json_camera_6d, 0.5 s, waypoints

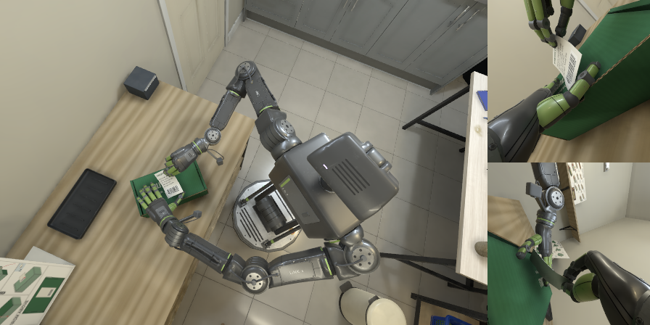R -299 35 888, -84 37 40, -19 49 -85, 0, tips 16 42 124, 23 52 124, 9 51 125, -10 43 56, -22 42 51. L -352 192 945, -44 23 87, 48 88 1, 79, tips 114 -57 46, 30 -149 89, 3 -154 101, -18 -145 97, -40 -123 85. Base. Camera 1885, 9 -32 -94
{"right": {"position": [-0.299, 0.035, 0.888], "rotation": [0.515, 0.785, 0.343, -0.186, 0.494, -0.850], "gripper": 0.000, "thumb": [0.016, 0.042, 0.124], "index": [0.023, 0.052, 0.124], "middle": [0.009, 0.051, 0.125], "ring": [-0.010, 0.043, 0.056], "little": [-0.022, 0.042, 0.051]}, "left": {"position": [-0.352, 0.192, 0.945], "rotation": [0.760, -0.425, 0.491, 0.481, 0.877, 0.013], "gripper": 0.079, "thumb": [0.114, -0.057, 0.046], "index": [0.030, -0.149, 0.089], "middle": [0.003, -0.154, 0.101], "ring": [-0.018, -0.145, 0.097], "little": [-0.040, -0.123, 0.085]}, "base": [0.000, 0.000, 0.000]}

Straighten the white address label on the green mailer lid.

{"right": {"position": [-0.301, 0.032, 0.883], "rotation": [0.515, 0.794, 0.323, -0.102, 0.430, -0.897], "gripper": 0.000, "thumb": [0.017, 0.060, 0.116], "index": [0.021, 0.044, 0.121], "middle": [0.004, 0.039, 0.118], "ring": [-0.010, 0.043, 0.056], "little": [-0.022, 0.042, 0.051]}, "left": {"position": [-0.353, 0.198, 0.954], "rotation": [0.752, -0.402, 0.522, 0.479, 0.878, -0.016], "gripper": 0.083, "thumb": [0.114, -0.050, 0.057], "index": [0.030, -0.151, 0.086], "middle": [0.005, -0.147, 0.108], "ring": [-0.018, -0.144, 0.098], "little": [-0.040, -0.123, 0.085]}, "base": [0.000, 0.000, 0.000]}
